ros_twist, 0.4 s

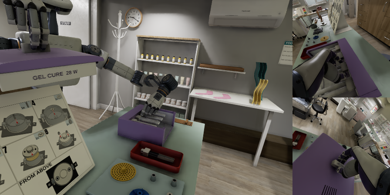R 584 -180 1191, 0 0 -100, 100 1 0, 12, tips 16 31 124, 25 58 125, 6 59 125, -10 43 56, -22 42 51. L 508 299 877, -38 -18 -91, -43 90 0, 21, tips 15 -22 124, 15 -71 125, 7 -44 64, -10 -42 56, -22 -41 51. Base. Camera 1086 -281 1199, -68 69 -27, 69 72 9

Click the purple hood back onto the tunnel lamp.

right_twist: {linear: {x: 0.000, y: 0.000, z: 0.000}, angular: {x: 0.00, y: 0.00, z: 0.00}}
right_gripper: {position: 0.000}
right_thumb: {thumb_x: 0.000, thumb_y: 0.000, thumb_z: 0.000}
right_index: {index_x: 0.000, index_y: 0.000, index_z: 0.000}
right_middle: {middle_x: 0.000, middle_y: 0.000, middle_z: 0.000}
right_ring: {ring_x: 0.000, ring_y: 0.000, ring_z: 0.000}
right_little: {little_x: 0.000, little_y: 0.000, little_z: 0.000}
left_twist: {linear: {x: 0.001, y: 0.000, z: 0.007}, angular: {x: 0.00, y: 0.00, z: 0.00}}
left_gripper: {position: 0.025}
left_thumb: {thumb_x: 0.000, thumb_y: 0.000, thumb_z: 0.000}
left_index: {index_x: 0.001, index_y: -0.003, index_z: -0.001}
left_middle: {middle_x: 0.000, middle_y: 0.000, middle_z: 0.016}
left_ring: {ring_x: 0.000, ring_y: 0.003, ring_z: 0.011}
left_little: {little_x: 0.002, little_y: 0.003, little_z: 0.011}
cmd_vel: {linear: {x: 0.000, y: 0.000}, angular: {z: 0.000}}
